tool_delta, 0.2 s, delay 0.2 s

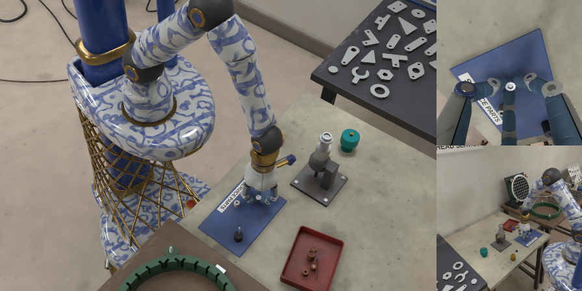R 133 1188 773, 0 100 1, -3 1 -100, 10, tips 0 -13 146, 14 8 147, -10 5 147. Base. Camera 1213, 2 78 62, 100 -2 0

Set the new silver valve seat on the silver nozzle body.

R504498444500500478490t500510495i486493492m513493492 B500500500
